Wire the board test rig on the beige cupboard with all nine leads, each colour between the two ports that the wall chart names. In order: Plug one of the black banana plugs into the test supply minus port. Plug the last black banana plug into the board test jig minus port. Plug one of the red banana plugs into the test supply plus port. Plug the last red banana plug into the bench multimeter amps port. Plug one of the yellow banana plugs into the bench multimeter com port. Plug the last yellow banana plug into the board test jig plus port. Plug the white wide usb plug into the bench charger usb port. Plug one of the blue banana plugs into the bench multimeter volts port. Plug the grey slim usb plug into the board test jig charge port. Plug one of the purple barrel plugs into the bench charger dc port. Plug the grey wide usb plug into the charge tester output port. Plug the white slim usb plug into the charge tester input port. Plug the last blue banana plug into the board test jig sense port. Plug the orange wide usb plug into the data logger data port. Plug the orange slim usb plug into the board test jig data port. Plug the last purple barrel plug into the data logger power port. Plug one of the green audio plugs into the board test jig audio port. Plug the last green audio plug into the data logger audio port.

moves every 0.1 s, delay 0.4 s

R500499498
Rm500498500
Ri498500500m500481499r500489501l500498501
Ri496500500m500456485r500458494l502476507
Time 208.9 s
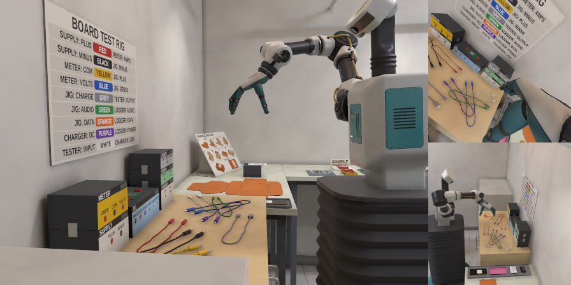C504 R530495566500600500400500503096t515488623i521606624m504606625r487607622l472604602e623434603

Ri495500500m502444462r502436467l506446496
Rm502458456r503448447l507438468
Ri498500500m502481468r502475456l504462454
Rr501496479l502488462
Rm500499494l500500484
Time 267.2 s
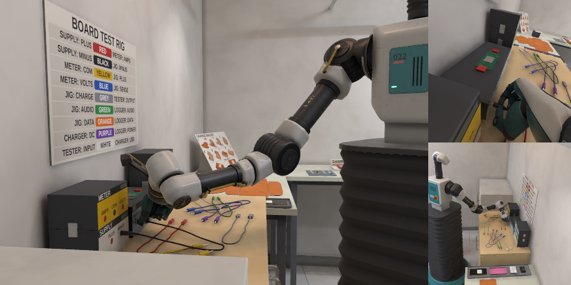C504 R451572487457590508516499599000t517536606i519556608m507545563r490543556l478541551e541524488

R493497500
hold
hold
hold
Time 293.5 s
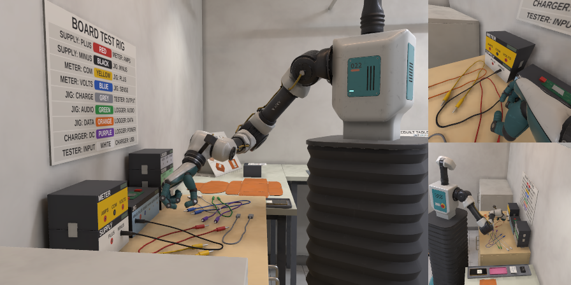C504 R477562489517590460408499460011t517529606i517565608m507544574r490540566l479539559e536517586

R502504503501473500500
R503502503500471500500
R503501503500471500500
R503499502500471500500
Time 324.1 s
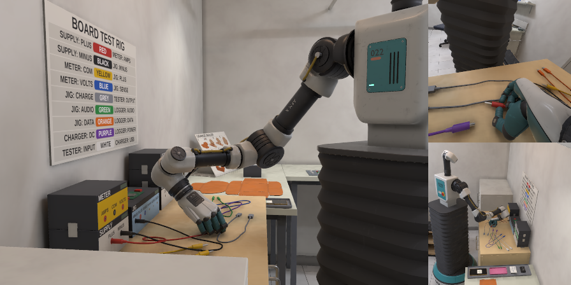C504 R501581496533590527564500423000t518537604i518560606m506544572r490540564l479539558e539525528

Ri501493498m500500497r500500497l500500498
Rm500500497l500500498
Rm500500497r500501498l500501498
R500498501
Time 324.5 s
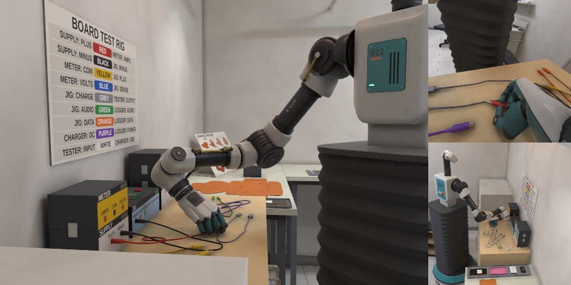C504 R501581496533590527564500423000t518538604i519559606m506544568r490540561l479540555e539525527

R500494501t500506497m500501498r500501498l500501498
R501491501
R501487499t501507497i502492497r499501499l500501499
R501484499
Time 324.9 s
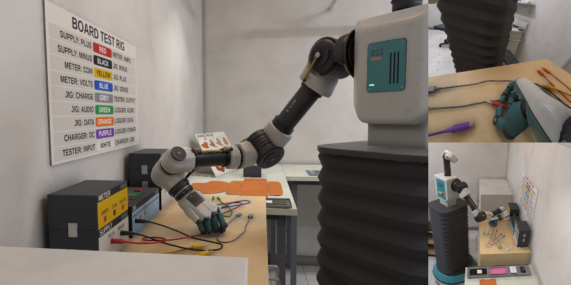C504 R501581496533590527564500423000t518538605i518559606m506544565r490540558l479541553e539525527

R501482499
R501487499t501508496i501492496r500502499
hold
hold
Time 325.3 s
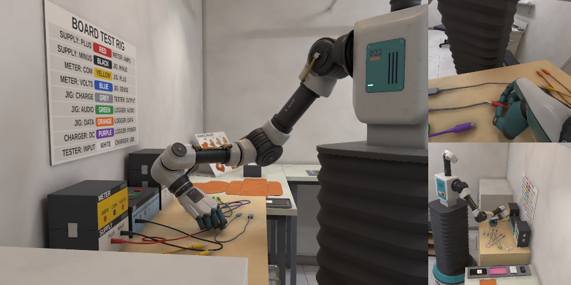C504 R501578497533590527564500423000t518538605i519558607m506545563r490541556l478542551e539523530

hold
R501493493500507500500
R501488485500514500500
R500479474500521500500
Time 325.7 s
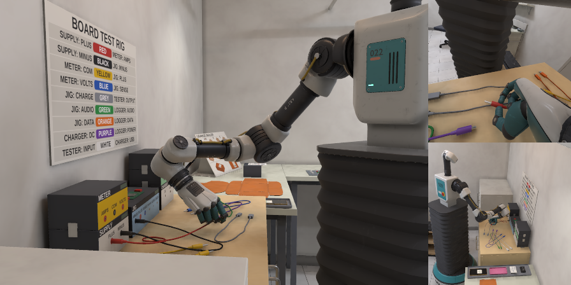C504 R501574497533590527564500423000t518538606i520558607m506545563r490543556l478542551e538521532

R500474463500524500500
R499468455500521500500
R498467450499518499500
R493468449499519500500
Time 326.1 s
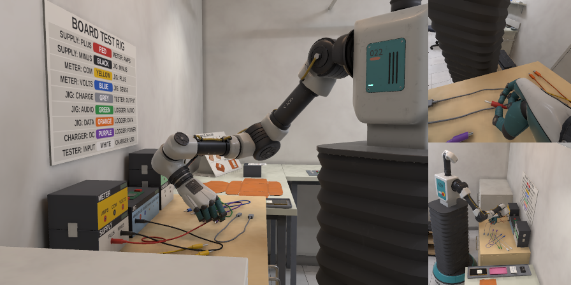C504 R501572493536590524555500416000t518538606i520558607m506545563r490543556l478542551e538519534

R489471451499524500500
R485476457500528500500
R484481464499530500500
R484486471499530500500
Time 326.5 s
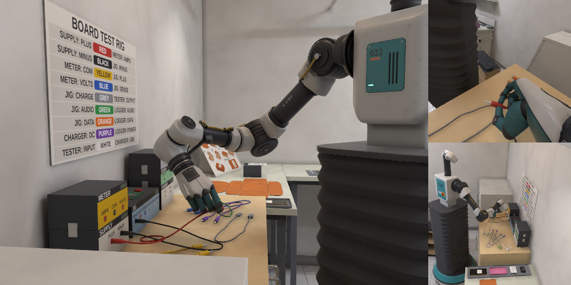C504 R500560476541590513531500405000t518538606i520558607m506545563r490543556l478542551e536517537

R485490476499531500500
R485493481500531500500
R485494484500531500500
R485496488500531500500
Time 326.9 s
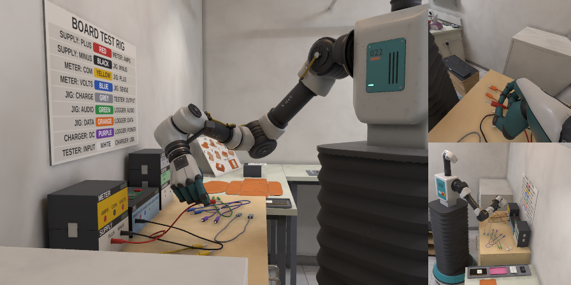C504 R495552460543590498496500400000t518538606i520558607m506545563r490543556l478542551e535518534

R485498490499531501500
R485500493499531501500
R485500494500531500500
R485501496500531500500
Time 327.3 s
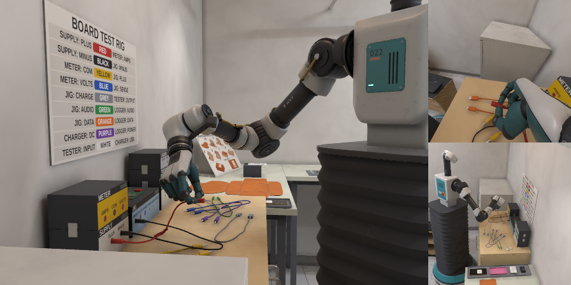C504 R488549453539590481457500410000t518538606i520558607m506545563r490543556l478542551e537518536

R485501496500531500500
R486502497500531500500
R487502497501531500500
R488502497501531500500
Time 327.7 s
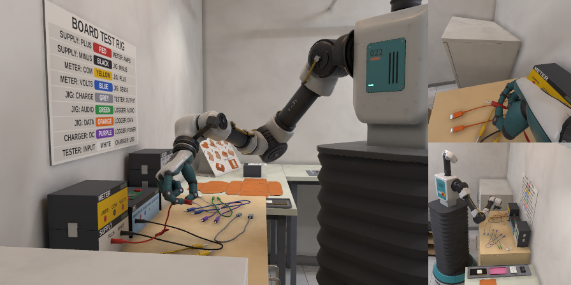C504 R482550450529590467425499434000t518538606i520558607m506545563r490543556l478542551e543521537

R488502497501531500500
R488503497500531500500
R488503496501531500500
R489503495501531500500
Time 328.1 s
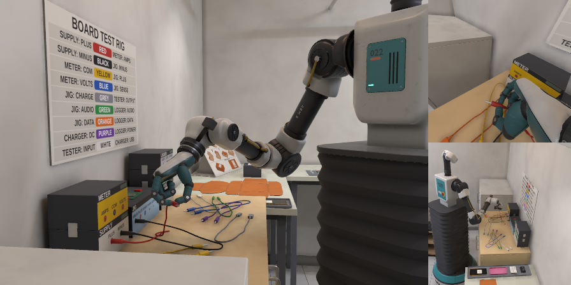C504 R476550449513590458405499468000t518538606i520558607m506545563r490543556l478542551e552531527

R490503495501531500500
R491503495501530499500
R491503494501531499500
R492502494501531499500
